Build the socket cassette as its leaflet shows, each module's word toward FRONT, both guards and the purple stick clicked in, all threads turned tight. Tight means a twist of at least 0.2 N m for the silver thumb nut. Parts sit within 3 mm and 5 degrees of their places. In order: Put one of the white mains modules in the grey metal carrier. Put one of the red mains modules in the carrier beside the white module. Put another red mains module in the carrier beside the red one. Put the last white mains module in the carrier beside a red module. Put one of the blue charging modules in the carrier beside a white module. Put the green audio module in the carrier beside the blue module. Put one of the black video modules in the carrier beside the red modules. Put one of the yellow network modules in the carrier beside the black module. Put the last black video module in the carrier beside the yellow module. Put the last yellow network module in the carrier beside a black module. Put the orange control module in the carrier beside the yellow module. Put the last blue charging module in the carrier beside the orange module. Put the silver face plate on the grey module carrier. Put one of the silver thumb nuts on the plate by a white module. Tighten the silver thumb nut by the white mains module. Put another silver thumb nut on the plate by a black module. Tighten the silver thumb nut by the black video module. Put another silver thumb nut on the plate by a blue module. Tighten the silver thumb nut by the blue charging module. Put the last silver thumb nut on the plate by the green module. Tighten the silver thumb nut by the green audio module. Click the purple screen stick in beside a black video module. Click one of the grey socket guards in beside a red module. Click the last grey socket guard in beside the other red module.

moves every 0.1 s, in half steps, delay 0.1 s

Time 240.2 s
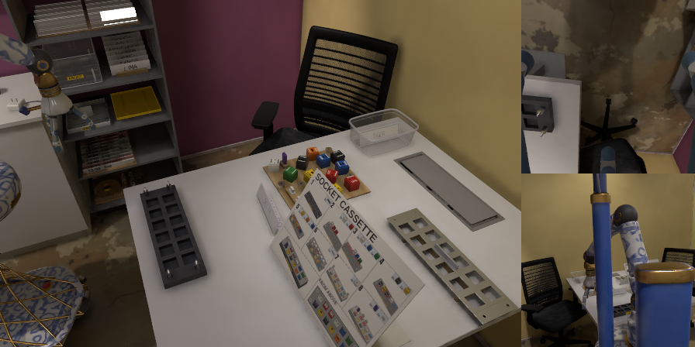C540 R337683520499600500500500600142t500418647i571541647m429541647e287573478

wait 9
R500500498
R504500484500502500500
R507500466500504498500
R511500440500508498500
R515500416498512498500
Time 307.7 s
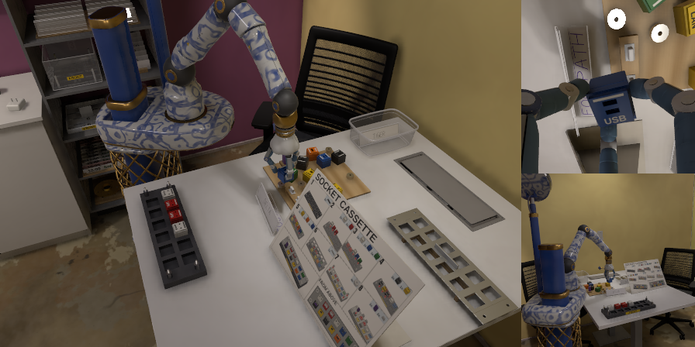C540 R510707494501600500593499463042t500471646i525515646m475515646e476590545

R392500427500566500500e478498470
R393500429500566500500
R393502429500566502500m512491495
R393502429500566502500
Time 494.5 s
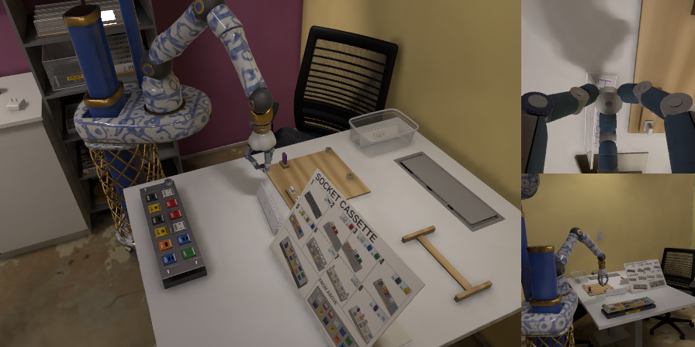C540 R491713512501600499600499495020t500481646i516509646m485508646e456592558

R365498484500454502500
R365498484500454504500t500509496
R363498482500454504500
R365500482500454502500
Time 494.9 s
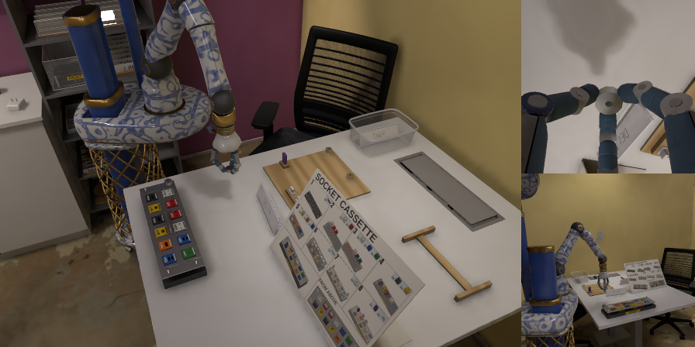C540 R462712509501600500596499529020t500482646i516510646m485508646e439584552

R365500484500454502500
R363498484500454504500
R365498484500456504500e433488484
R363500482500454502500e431492482
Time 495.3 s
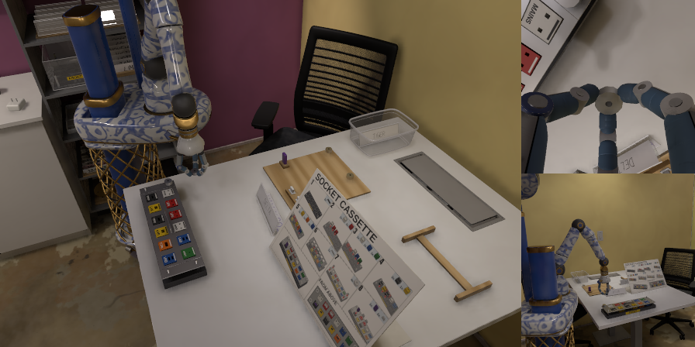C540 R434712505500600500581500559020t500482646i516510646m485508646e423580547

R365498484502454502500
R371502486500456502500
R387510487500462502500
R409520490500470502500
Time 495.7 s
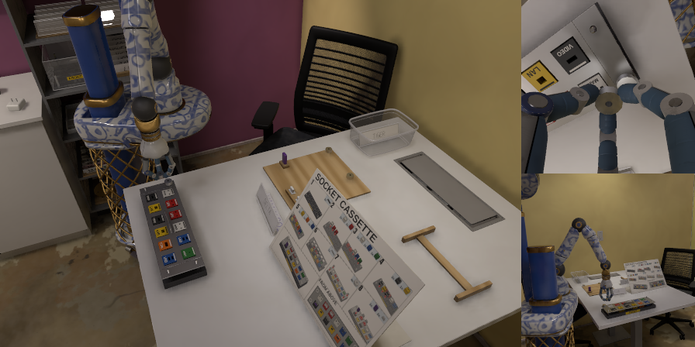C540 R406713502501600500558499582020t500482646i516510646m485508646e407580543

R437526492500478502500
R462526494500486502500
R484524497e485514481
R498516500e491510489
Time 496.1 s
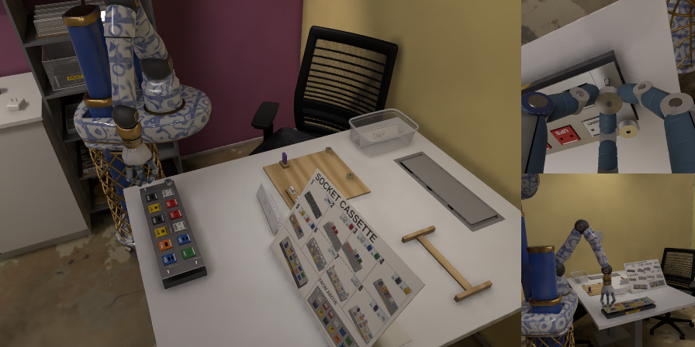C540 R397719501500600501548499588020t500482646i516510646m485508646e401583538

Re498502496
hold
R500500500
hold
R500502500i488491493m513495494
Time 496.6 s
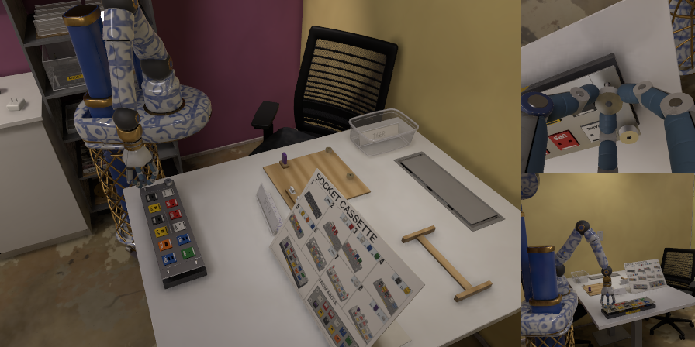C540 R397720501500600501549500587020t500482646i516510646m485508646e401584537

R502506498
R502510498
R502510498e492506493
R502508500e490506495
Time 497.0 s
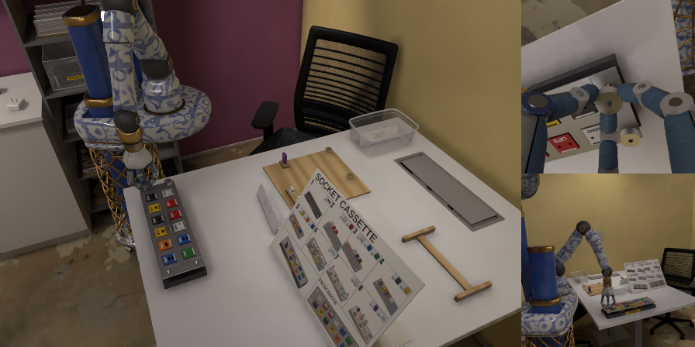C540 R398721501500600501549499587020t500482646i517509646m486509646e400585536

R500508500
R500508500
R500508500
R500510500
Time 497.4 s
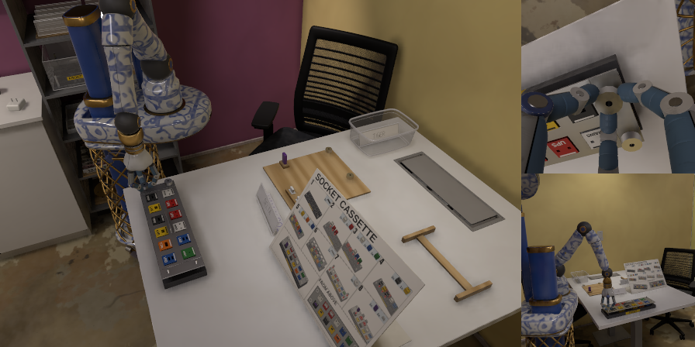C540 R398723501500600501549500587020t500482646i517509646m486509646e399586534

R500510500i486492493m511494494
R500508500
R500504500498500500500
hold
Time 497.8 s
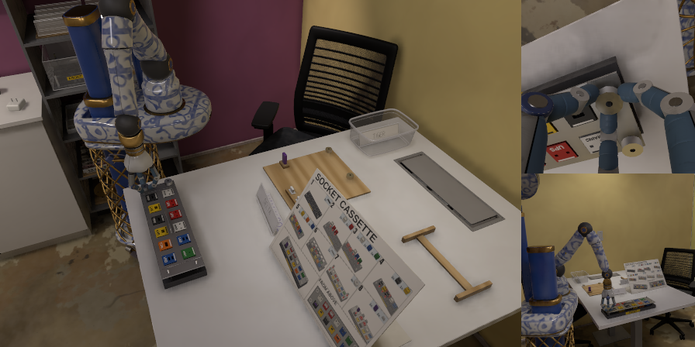C540 R398725501500600500549500587020t500482646i517509646m486509646e399587533

hold
R500500500
hold
hold
hold
R500500500
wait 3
R500502500500522500500
R500504500500548500500
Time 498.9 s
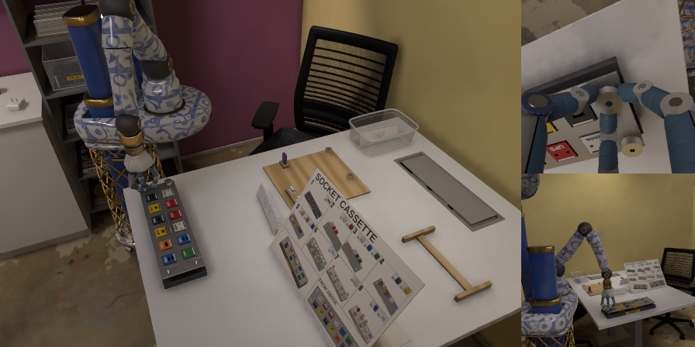C540 R398724501500600500554500584020t500482646i517509646m486509646e400587533

R500504500500580500500t501509496i486493493
R500504500500604500500
R500504502500616498500
R500504502500618498500
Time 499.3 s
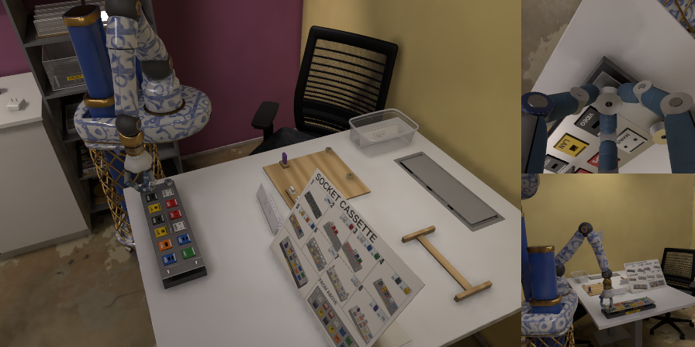C540 R397725501500600500595500530020t500481646i517509646m485508645e405587533

R500504502500618500500
R500504502500618500500
R502504504500620500500e542510495
R502504504502618498500
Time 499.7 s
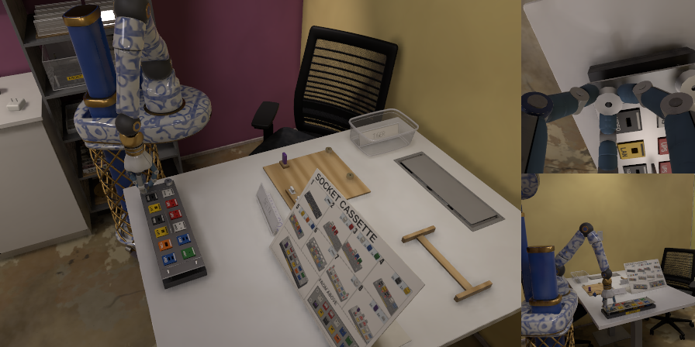C540 R397725501500600500585500447020t500482646i516509645m485509646e412588533

R502504504500618498500
R502504504500620500500
R504504504500620500500e550516495
R504504504500618500500
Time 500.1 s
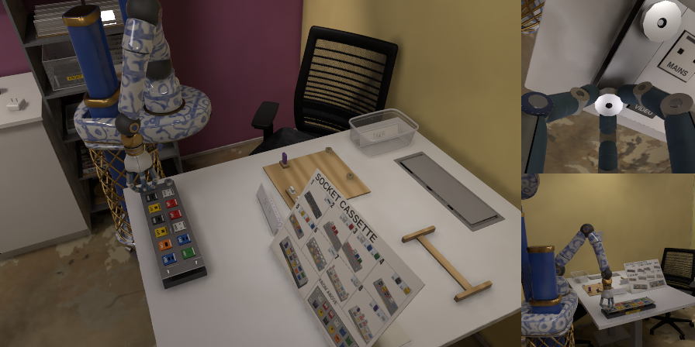C540 R397725501500600500514500401020t500482645i515510645m484509646e421590532

R504504504500618498500
R504504502500618498500
R504504502502618500500
R504504502502618500500
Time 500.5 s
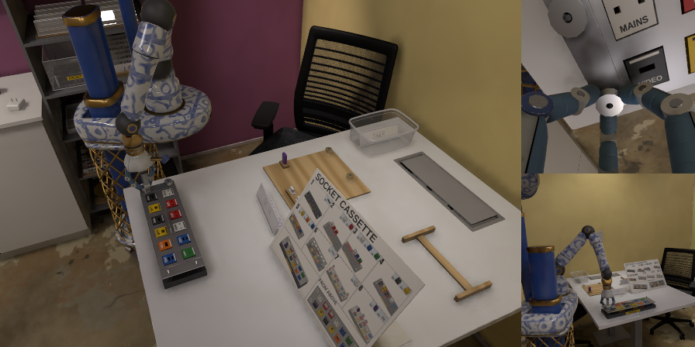C540 R397725501500600500433500426020t500483645i516510645m484510646e430593532

R504504502500618500500
R504504502500618500500
R504504502500618500500
R504504502500618500500
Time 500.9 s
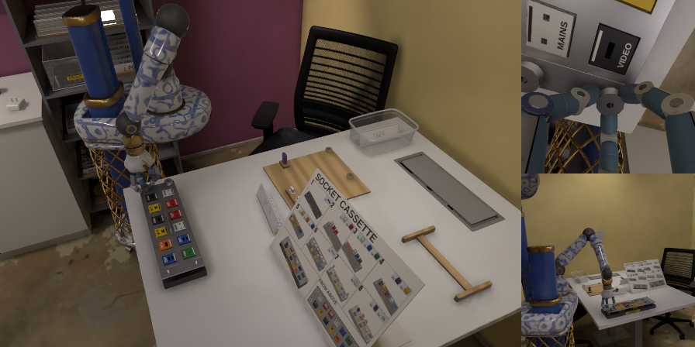C540 R397725501500600500400500503020t500483645i517510646m485510645e438598532

R504504502500618500500
R504504502500620500500
R504504502500618500500e536530500
R502504502500618500500
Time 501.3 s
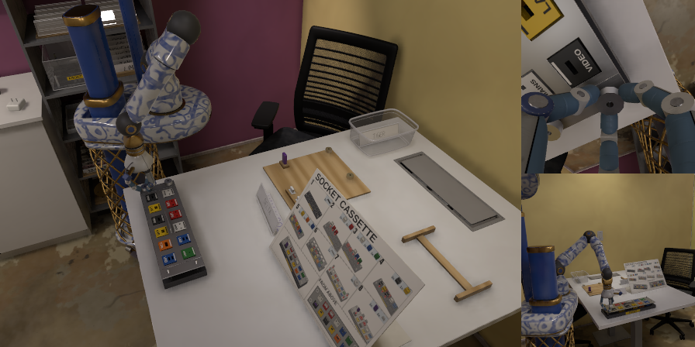C540 R398725501499600500437500578020t500482645i518509646m486509645e446603532

R502504500500620500500
R502504502500612500500
R502504502500570500500t501509497i485494494m509494496
Rt501509496
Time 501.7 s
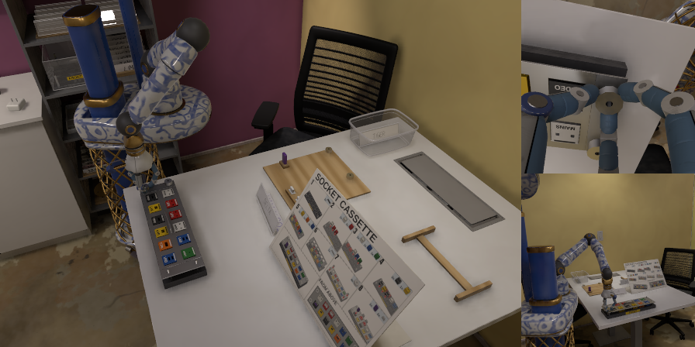C540 R398725501499600500505500600020t500481646i517509646m486508645e450607532

hold
R502504502500502498500
hold
hold
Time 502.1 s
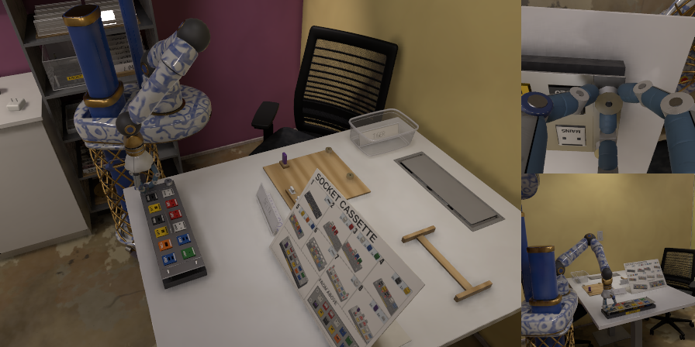C540 R397725501500600499507501600020t500481646i517509646m486508646e450607532

R500500500500500500500
hold
Rt501509496i485493493m510495495
hold
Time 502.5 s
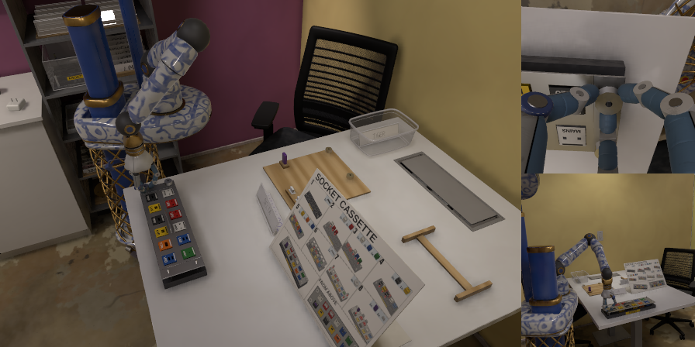C540 R397724501500600500507500600020t500482646i516510646m485508646e450607532

R500500500
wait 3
Rt501509496i487493493
R502502502500498500500t501504498i493497497m505498498
R504506502502490500500t500499500i500500501m500500501
R504506502502466500500i501501500m499501500
R502504502500436500500t500499500i501501500m498501500
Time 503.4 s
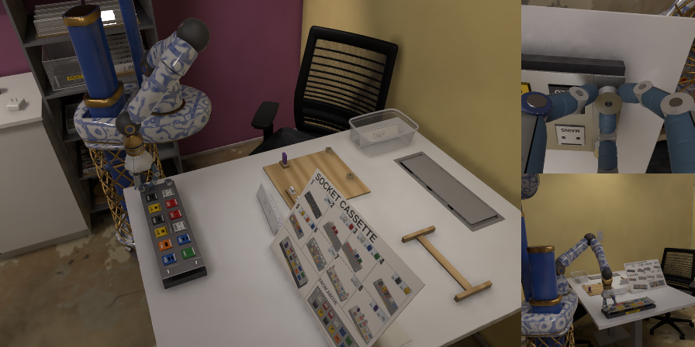C540 R398725501500600500502500600022t500480646i518510647m485508646e449607532

R500502500500410500500t500498500i501501499m498502500
R500500500500392500500t500497500i502500499m497502500
R500498498500384500500t500497500i503500500m497502500e476480499
R500498500500384500500
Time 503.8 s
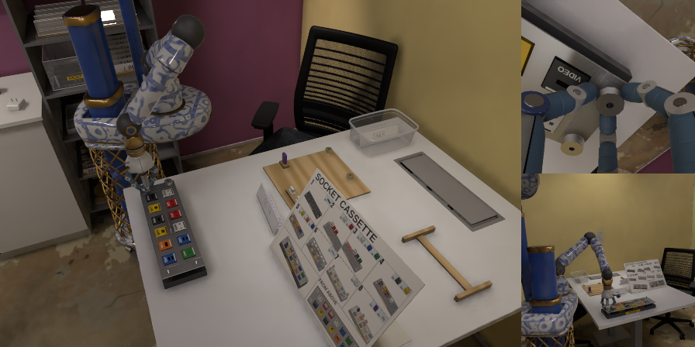C540 R398725501500600500437500578028t500478646i520512646m482510646e444603532

R500500500500386500500i501500500m497501500
R500500500500386500500t500499500m498501500
R500500500500386500500m498501500
R500498500500386498500i501501500m499501500
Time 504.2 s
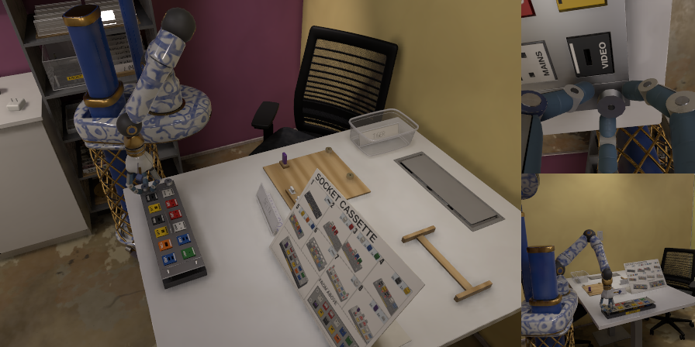C540 R398725501499600500400499504032t500476646i521512646m479511646e437598531

R500498500502384500500t500499501
R500500500500384500500e468484500
R500500500500386500500
R500500500500384500500
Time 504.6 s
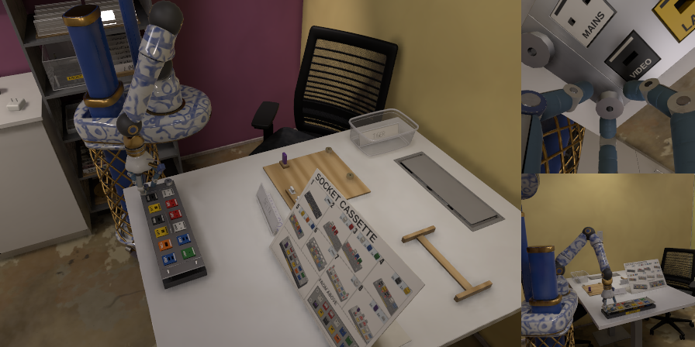C540 R398725501500600500431500428034t500475647i522513646m479512646e430593532

R500498498500386500500
R500498498502384500500
R500500500502386500500
R500500500500384500500
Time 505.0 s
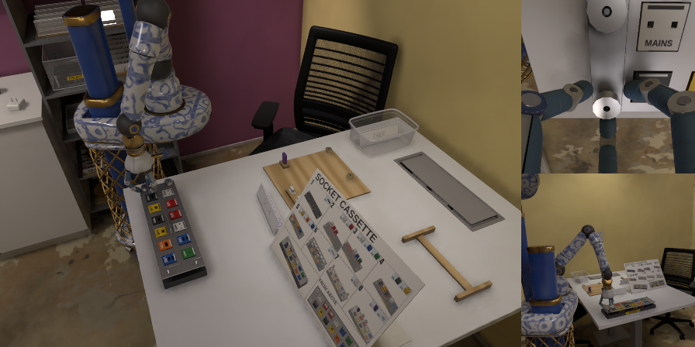C540 R398725501500600500510500400034t500475647i522513646m479512646e421590532

R500500500500386500500
R500498500500384500500
R500498500500386500500
R498500500500388500500
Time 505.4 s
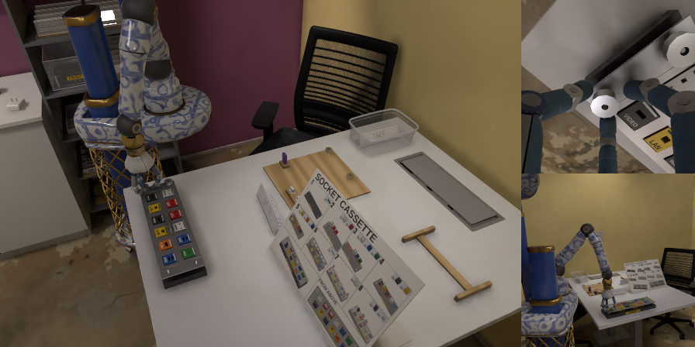C540 R398725501500600500582500442034t500475647i522513646m479512646e412588532

R500500500500386500500
R500500500500386500500
R500500500500386502500
R500500500500386502500e476498501
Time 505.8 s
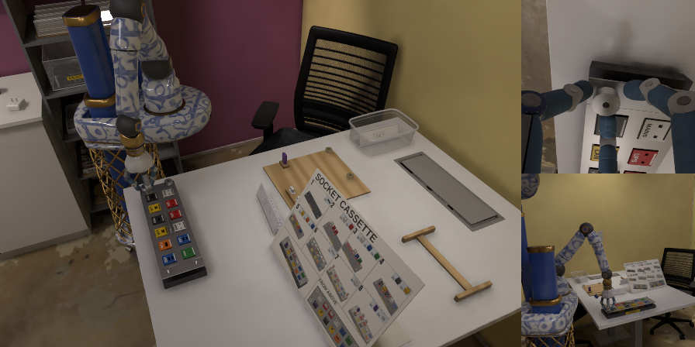C540 R398725501500600500597500523034t500475647i522513646m479512646e404587532

R500498500500386500500
R500500500500394500500
R498500500500434500500
hold
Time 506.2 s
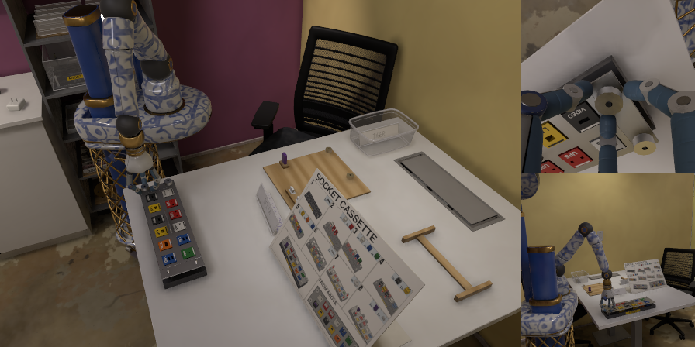C540 R398725501500600500552500586034t500475647i522513646m479512646e399587533

R500500500500498500500
hold
Rt500504500i499499501m502499501
R500496502t500506500i494496501m506497501
R500496502500502500500i491495500m504498500
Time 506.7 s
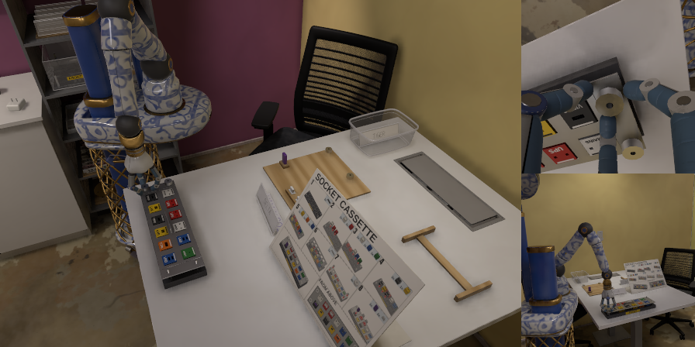C540 R398725501500600500548500588032t500477647i522513647m479512647e398587533

R500496502500504500500t500506500i495497500m505497500
R498496502500504500500t500502499i498499499m502499499
R500496500500504500500t500505498i494497497m506497498
R500498500500508500500t500507496i491495495m509495495
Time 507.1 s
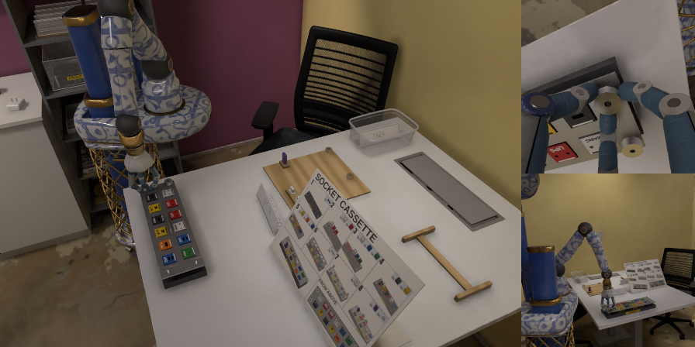C540 R397725502500600500550500586023t500480647i517510647m483510647e399587533

R500498500500522500500t500509496i490494495m510494495
R500498500500544500500m508494495
R500498500500576500500
R500498500500602500500m508493495e534500500
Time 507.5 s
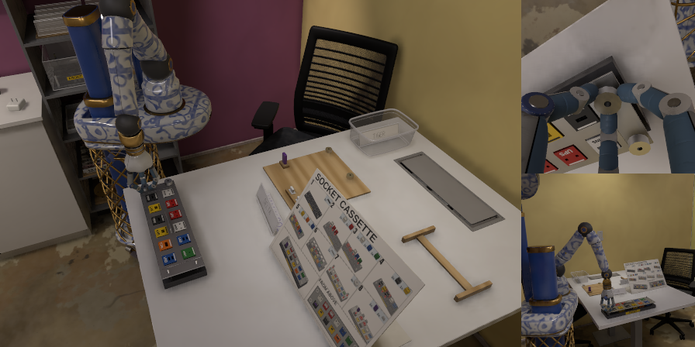C540 R398725501500600500570500572021t500481647i516509646m485509646e401587533

R500498502500614500500t500510496i489494495m510493495
R500498502500616500500t500511495i488493494m511492494
R500498502500616500500m512492494
R500498502500616500500i489492494
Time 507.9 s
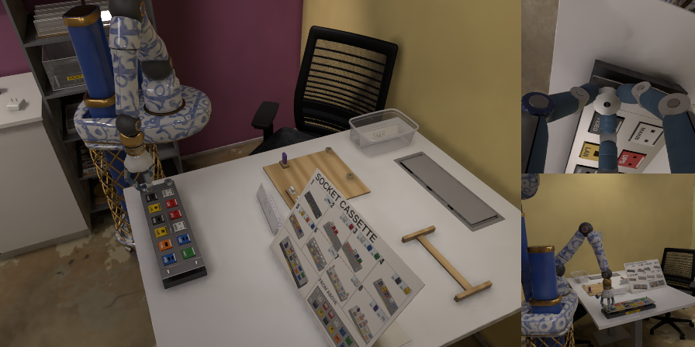C540 R397725501500600500600500497020t500481647i515509646m484509646e408587533

R500498502500616498500e540504500
R500498502500616498500m512491493
R502498502500616500500
R502498502500618500500
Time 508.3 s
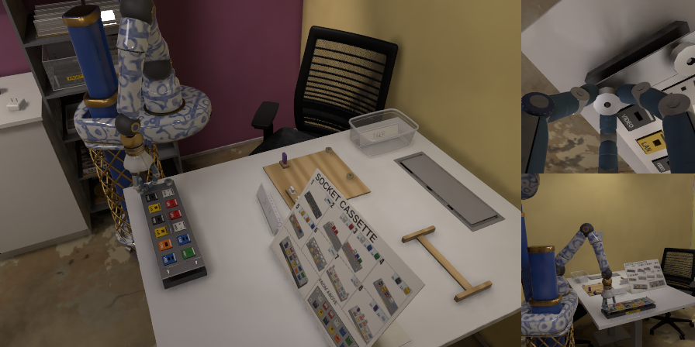C540 R397725501500600500562500421020t500481646i515509646m484509646e417589532

R502498504500616500500
R502498504500616500500
R502498504502616500500
R502498504500616500500
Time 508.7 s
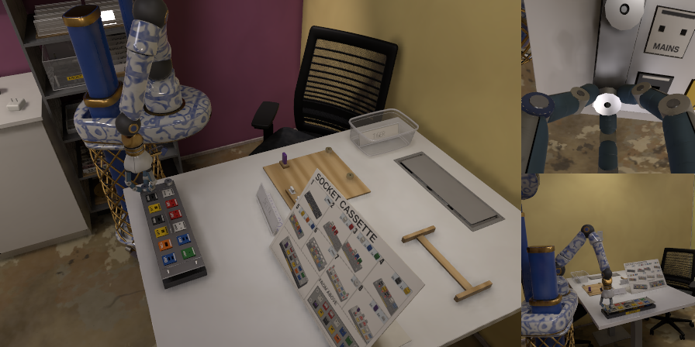C540 R397725501500600500481500402020t500482646i515510646m484509646e426592532

R502498504500616500500
R502498504500616498500
R502498504500616498500i489490493
R504498504500616500500
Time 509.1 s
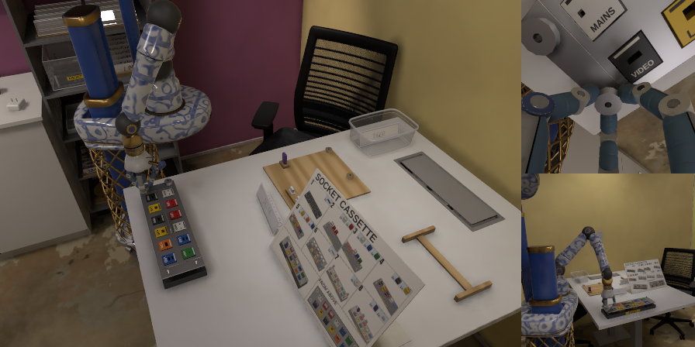C540 R397725501500600500413500451020t500482646i515510647m485510646e434595532

R504498502502618500500
R504498502502616500500
R502498502500616500500m511489493
R502498502500618500500e540526502
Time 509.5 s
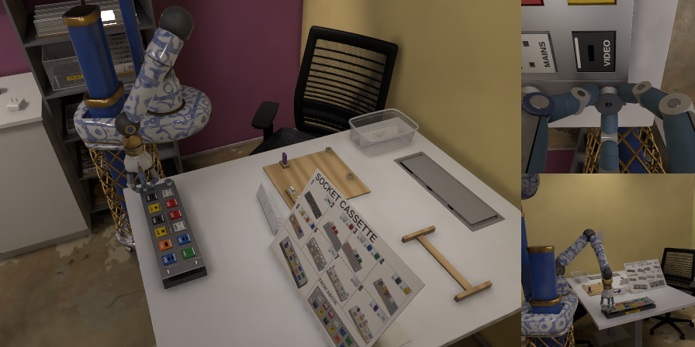C540 R397725501500600500406500535020t500482646i516509647m485510646e442600532

R502500502500616500500
R502500502500616500500
R502498502500616500500
R502498502502610500500
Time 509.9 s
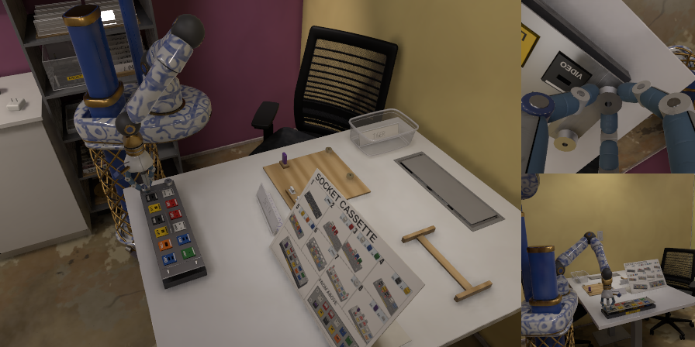C540 R397725501500600500466500594020t500481646i517509647m486509646e448606532

R502498502502570500500i487492493m509489494
R500498502500526500500
hold
Rt500510496i490495495m507491495
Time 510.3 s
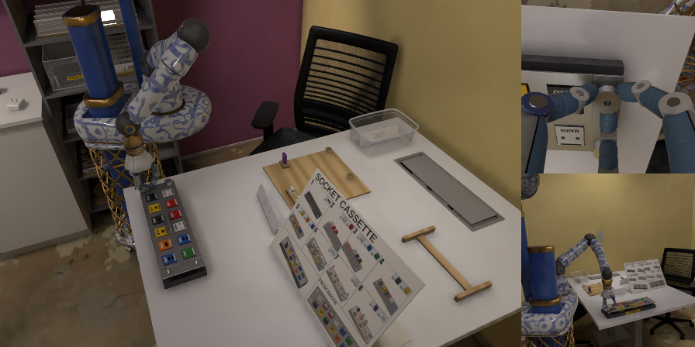C540 R397725501500600500507500600020t500481647i517508646m485508646e450607532

Rt500506497i494497497m504495497
R500498500500498500500t500502499i498499499m501498499
R500498500500490500500t500499500i501500500m500501500
R502498500500466500500t500499500i501500500m499501500
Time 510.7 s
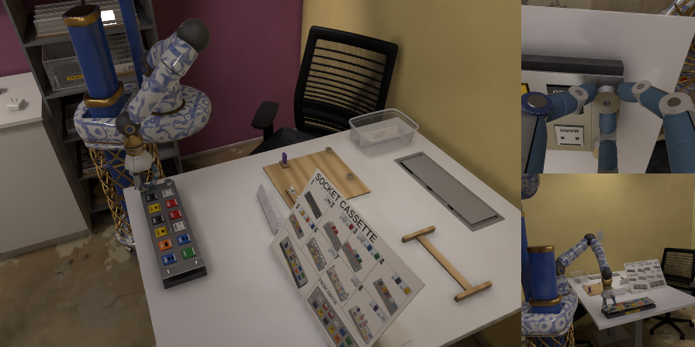C540 R397725501500600500504500600023t500479647i517509647m484509646e450607532

R502500500500438500500t500499500i502500500m499501500e492492500
R500500500500410500500t500498500i502500500m498501500
R500500500500392500500t500496499i504501499m495503500
R500498500500386500500i504503499m495503500
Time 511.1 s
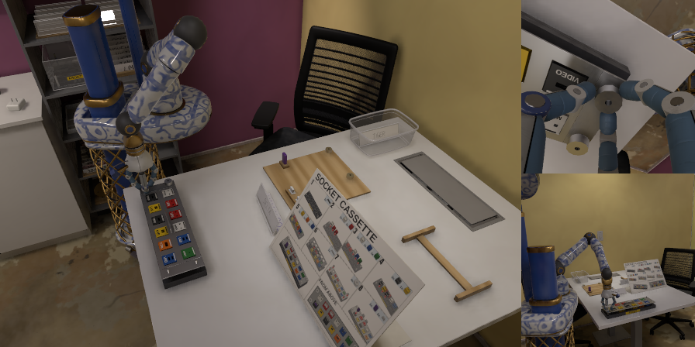C540 R398725501500600500446500584028t500477647i520510647m482510646e446604532

R500498500500386500500t500498500i502503500
R500500500500384500500
R500500500500384500500e472480500
R500498500500384500500
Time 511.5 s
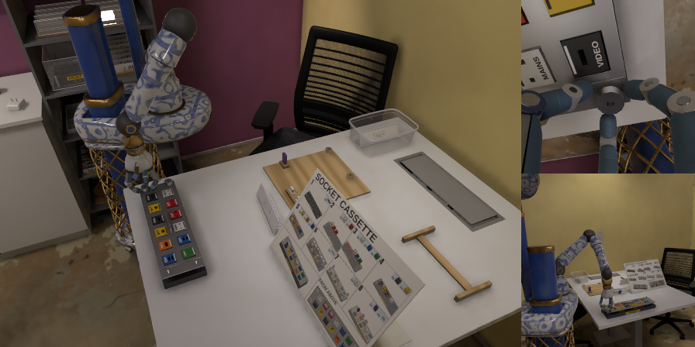C540 R397725501500600500401500514034t500475647i522513647m479512646e440599532

R500498500500386500500
R498500500500384500500
R498500500500386500500
R500498500500384500500
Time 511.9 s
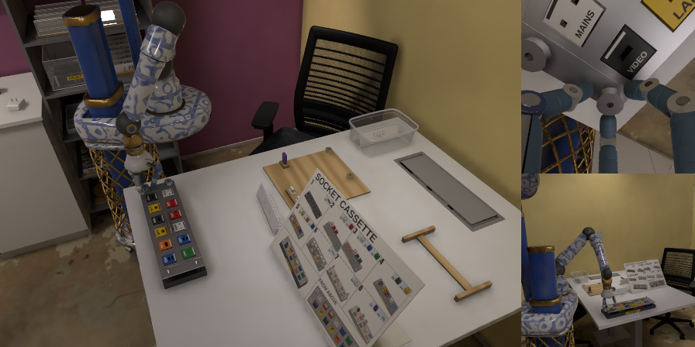C540 R397725501500600500424500435034t500475647i522513647m479512646e431594532

R500498500502386500500
R500500500502386500500
R500500498500384500500
R500500500500386500500
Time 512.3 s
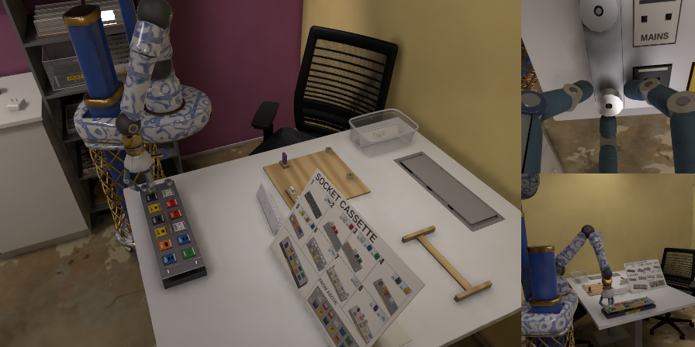C540 R397725501500600500498500400034t500475647i522513647m479512646e422590532

R500498500500384500500e466488502
R500498500500386500500
R500500500500386500500
R500500500500386500500
